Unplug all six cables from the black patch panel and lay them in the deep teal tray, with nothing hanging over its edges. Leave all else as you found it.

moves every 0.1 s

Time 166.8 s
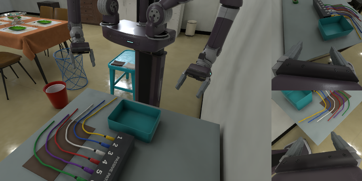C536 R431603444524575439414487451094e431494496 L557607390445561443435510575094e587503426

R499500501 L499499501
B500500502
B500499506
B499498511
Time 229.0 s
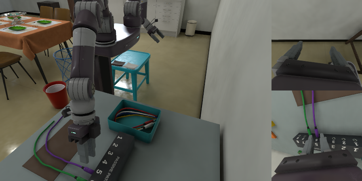C536 R462622322501592461537536586024e460531401 L560618599570561464447510416094e517514616

hold
hold
R500507497
R499514494
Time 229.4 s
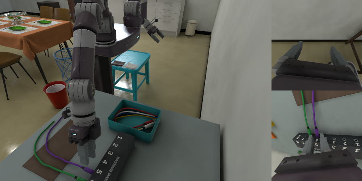C536 R462624321501592462536536586024e460532401 L560618599570561464447510416094e517514616

R499518492
R499517492
R500517493
R500515494
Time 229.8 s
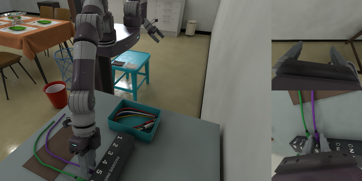C536 R461632317501592462537535586024e460540397 L560618599570561464447510416094e517514616

R500513494
R500511495
R500506497
hold
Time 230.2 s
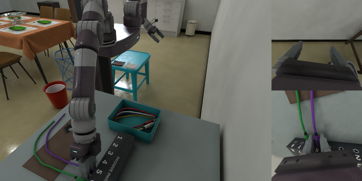C536 R461636315501592462537535586024e460545396 L560618599570561464447510416094e517514616

R500499501
hold
R500500500500500500476
R500500500
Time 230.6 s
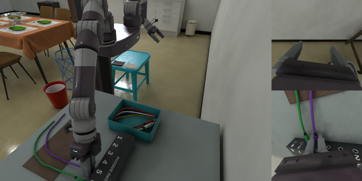C536 R461636316501592462537535586012e460545396 L560618599570561464447510416094e517514616

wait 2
R499499500
R495499501
R490499503
R484499506
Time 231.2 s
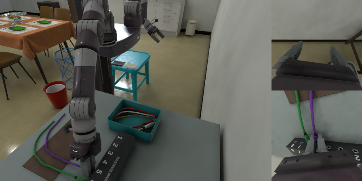C536 R461636316501592461536536586012e460544396 L560618599570562464448510415094e517514616

R478498509
R475494511
R476488510
R485475508
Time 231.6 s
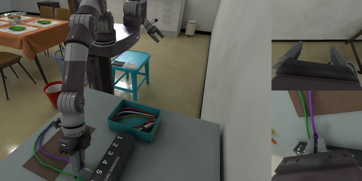C536 R451632320501592461537536586012e455540398 L559618599570561464447511416094e517514616

R492466509
R496454507
R498448507
R501445506501501499500
